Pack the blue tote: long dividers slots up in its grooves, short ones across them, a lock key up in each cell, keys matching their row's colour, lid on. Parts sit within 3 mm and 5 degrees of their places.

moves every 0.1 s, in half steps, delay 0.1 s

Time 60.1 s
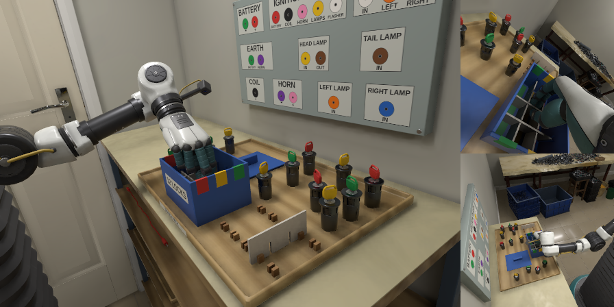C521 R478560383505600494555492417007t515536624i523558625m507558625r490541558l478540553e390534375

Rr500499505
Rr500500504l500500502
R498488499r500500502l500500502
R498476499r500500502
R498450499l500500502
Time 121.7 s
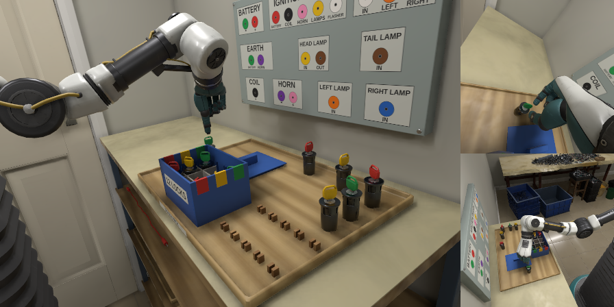C521 R480546429497600509483491598005t515532624i516562625m506543572r490541564l478540558e414510375

R501502517501490498500m500500502
Rm500500502r500499501
Rr500499501
hold
hold
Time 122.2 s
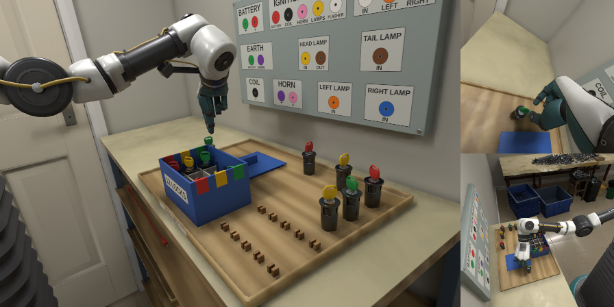C521 R480546431498600509479490597005t515532624i516562625m506543574r490540566l479540559e416506377

hold
R490508499
R484520500
R482532499
R487532501500498500500t499504500i500495500
R492526500
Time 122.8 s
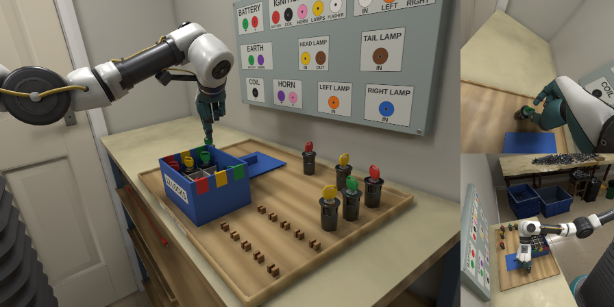C521 R478552431497600509478491597004t515533624i516561626m506543574r490540566l479540559e414510376

R496514501i500495500
R496504499t500503500i501494500
Rt500503500
Ri501494499
Rt500501500i500496499
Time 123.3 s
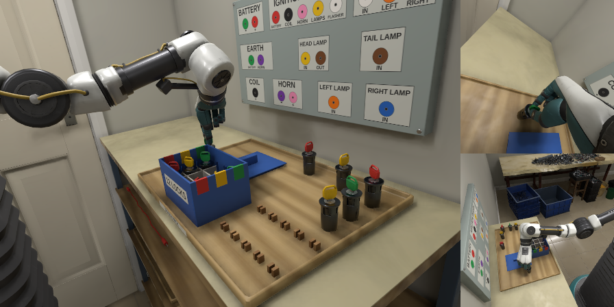C521 R478554431497600509478490597000t515537624i516554626m506543574r490540566l479540559e414511376

R498496501t501507498i501491497m500500498r500500498l500500499
R498492501t502513496i502487495m500500497r500500497l500500497
R498484501t502514495i503486494m500500497l501500497
R496470499500502500500t502515494i503485494m500500497r500500497
R499438487500504500500m500500497r500500497l501501498
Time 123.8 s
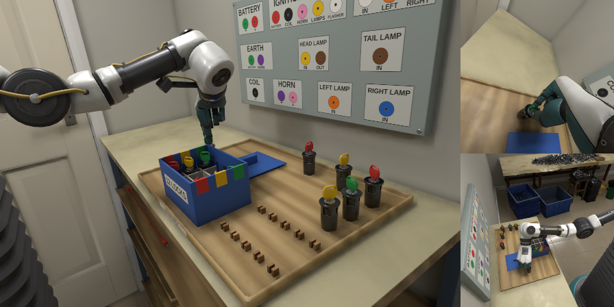C521 R478552431497600509478491597000t515538624i518553626m506544571r490540563l479540557e414510376

R501410467500508500500t502514495m500500497l501500498
R508392434500514500500m500500497r500500497l500500498
R510398403500520500500m500500497l500500498
R515418378500524500500m500500497r500501497l500500498
R516444367500526500500
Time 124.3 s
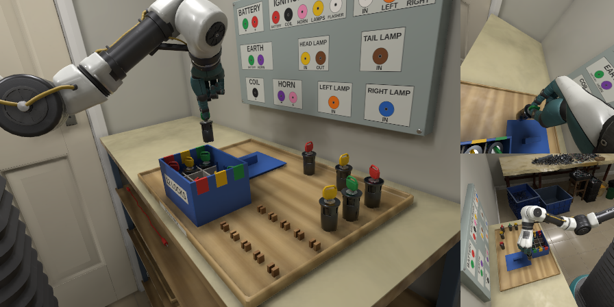C521 R480531414499600510490490599000t515538624i519553626m506544566r490540559l479540553e416513363

R516474376499526502500t503514495m500500497r500501498l500501498
R511492399499522502500
R506508433499514502500
R502512463500508500500m500501499r500501499l500501499
R500510485
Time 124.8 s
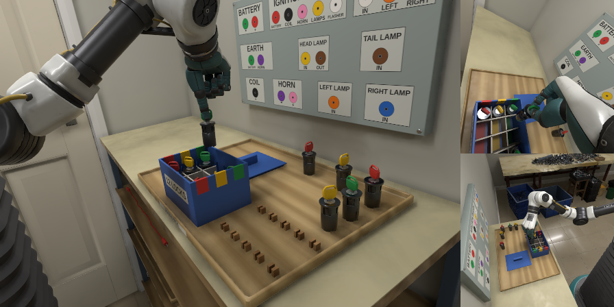C521 R484530392500600509506491599000t515538624i519553626m506544563r490541557l478541552e416516342

hold
Rt503514495m500501500r499501499
hold
hold
R496510501503500497500
